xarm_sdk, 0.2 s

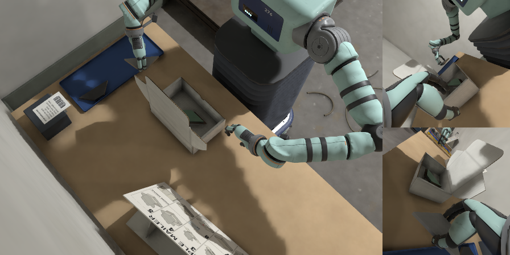R 418 -244 902, 2 1 -100, 58 82 2, 40, tips 13 11 104, 17 64 106, 3 64 105. L 394 217 953, 2 -25 -97, -8 96 -26, 40, tips 12 -13 105, 17 -66 105, 3 -65 105. Base. Camera 853 487 2194, -28 -29 -92, -74 67 1
right.set_servo_cartesian([418.4, -244.4, 901.5, 179.0, 0.5, 144.9])
right.set_gripper_position(424)
right.move_thumb(12.8, 11.5, 104.4)
right.move_index(17.3, 64.2, 105.6)
right.move_middle(3.2, 64.4, 105.5)
left.set_servo_cartesian([393.5, 217.4, 953.2, -165.2, 0.0, -175.4])
left.set_gripper_position(418)
left.move_thumb(12.4, -13.2, 104.6)
left.move_index(17.5, -65.6, 105.0)
left.move_middle(3.4, -65.3, 105.3)
base.move(0.0, 0.0, 0.0)

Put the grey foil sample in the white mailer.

right.set_servo_cartesian([410.9, -191.5, 913.2, 178.6, 0.2, 136.9])
right.set_gripper_position(271)
right.move_thumb(13.6, 24.9, 102.5)
right.move_index(17.1, 56.3, 104.3)
right.move_middle(3.4, 58.8, 104.3)
left.set_servo_cartesian([393.8, 217.3, 953.2, -165.2, 0.1, -175.4])
left.set_gripper_position(423)
left.move_thumb(12.5, -13.0, 104.6)
left.move_index(17.5, -65.5, 105.0)
left.move_middle(3.4, -65.8, 105.3)
base.move(0.3, -0.1, 0.0)
